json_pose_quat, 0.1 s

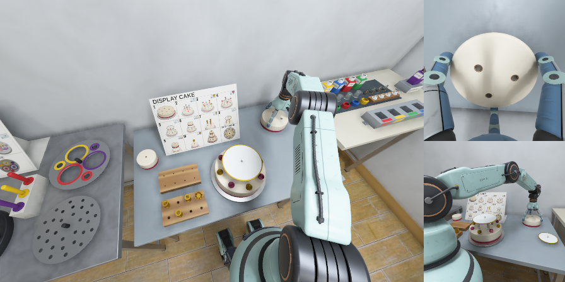R 573 -345 51, -1 0 -100, 41 91 0, 142, tips 0 -83 145, 71 41 146, -70 40 146. Base. Camera 43 191 746, 55 -15 -82, -27 -96 0
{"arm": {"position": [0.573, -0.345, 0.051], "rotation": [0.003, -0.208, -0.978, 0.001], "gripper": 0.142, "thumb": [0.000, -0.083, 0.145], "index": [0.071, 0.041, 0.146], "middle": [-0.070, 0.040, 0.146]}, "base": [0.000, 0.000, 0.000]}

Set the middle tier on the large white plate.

{"arm": {"position": [0.572, -0.344, 0.064], "rotation": [0.003, -0.208, -0.978, 0.000], "gripper": 0.133, "thumb": [0.000, -0.072, 0.149], "index": [0.056, 0.032, 0.151], "middle": [-0.056, 0.032, 0.151]}}
